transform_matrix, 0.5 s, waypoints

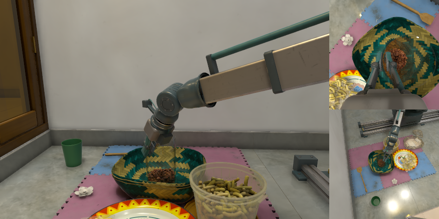R 535 658 143, 45 38 -81, 64 -77 0, 8. Camera -208 555 450, 97 6 -23, 6 -100 -1
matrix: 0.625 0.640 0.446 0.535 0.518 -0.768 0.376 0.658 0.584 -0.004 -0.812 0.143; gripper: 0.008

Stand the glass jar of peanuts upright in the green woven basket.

matrix: 0.622 0.641 0.451 0.535 0.519 -0.768 0.375 0.658 0.587 0.001 -0.810 0.141; gripper: 0.036
